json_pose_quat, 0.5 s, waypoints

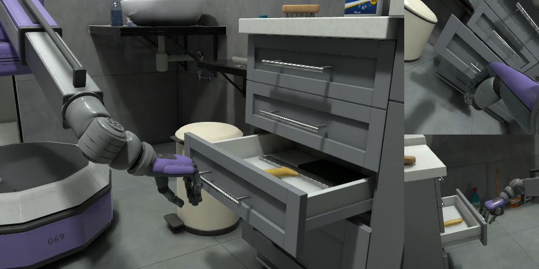R 131 -718 340, 30 -7 -95, 93 -21 31, 10, tips 15 34 122, 21 62 123, 4 56 123, -12 55 120, -27 60 108. Camera -344 -1301 696, 64 71 -28, 74 -67 0
{"arm": {"position": [0.131, -0.718, 0.340], "rotation": [0.122, 0.772, 0.616, 0.099], "gripper": 0.010, "thumb": [0.015, 0.034, 0.122], "index": [0.021, 0.062, 0.123], "middle": [0.004, 0.056, 0.123], "ring": [-0.012, 0.055, 0.120], "little": [-0.027, 0.060, 0.108]}}

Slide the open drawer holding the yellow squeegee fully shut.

{"arm": {"position": [0.232, -0.741, 0.340], "rotation": [0.122, 0.772, 0.616, 0.098], "gripper": 0.000, "thumb": [0.015, 0.043, 0.122], "index": [0.021, 0.060, 0.122], "middle": [0.004, 0.051, 0.123], "ring": [-0.012, 0.053, 0.120], "little": [-0.028, 0.053, 0.107]}}
